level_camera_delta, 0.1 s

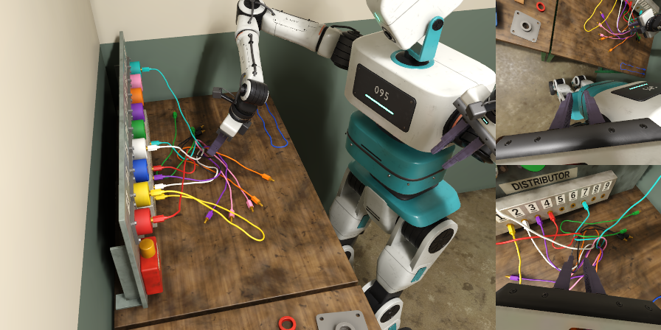R -104 852 1068, -47 87 18, 35 0 94, 24. L 421 614 742, -23 91 34, -48 -41 78, 28. Base. Camera 953, 0 65 76, 100 0 0

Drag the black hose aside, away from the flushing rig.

R498525500500495500500 L500500500500500500501 B500500500
